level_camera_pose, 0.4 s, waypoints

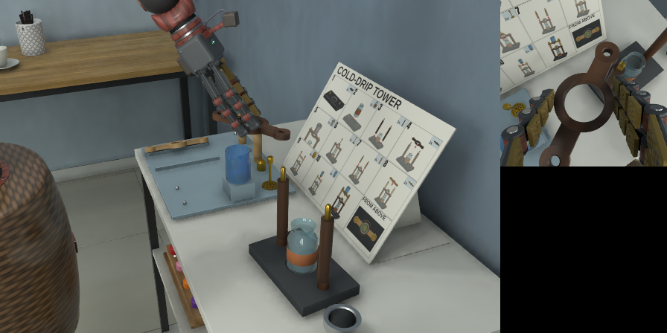R -9 399 927, 56 82 -13, -14 -5 -99, 69. Base. Camera 664, -1 48 88, 100 2 0
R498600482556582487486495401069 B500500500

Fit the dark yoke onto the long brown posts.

R515598449551580468448499415060
